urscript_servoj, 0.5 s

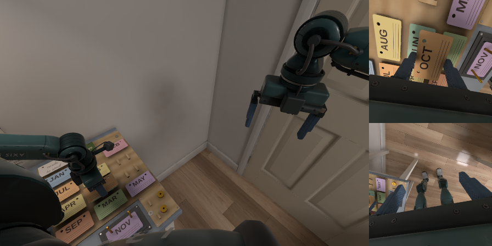R joints 97 25 -86 93 -83 97 -111, 463 -74 335, 0 0 -100, 0 -100 0, 110. L joints 23 89 -64 121 -115 57 10, 272 398 72, 1 0 -100, -49 -87 -1, 57. Torso joints 500. Base. Head 20 43. Camera 107 28 628, 69 25 -68, 34 -94 0
servoj([1.6874, 0.4421, -1.4939, 1.6289, -1.4571, 1.6915, -1.9435]) # right
rq_move(0) # right
servoj([0.4044, 1.5485, -1.1114, 2.1071, -2.0121, 0.9878, 0.1759]) # left
rq_move(123) # left
set_torso([0.500])
set_base([0.000, 0.000, 0.0000])
set_head([0.3519, 0.7506])

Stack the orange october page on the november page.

servoj([1.6884, 0.4420, -1.4933, 1.6287, -1.4565, 1.6921, -1.9435]) # right
servoj([0.3627, 1.4141, -1.1887, 2.4190, -2.3361, 1.1901, 0.6111]) # left
rq_move(141) # left
set_base([0.000, 0.000, -0.0001])
set_head([0.3494, 0.7500])
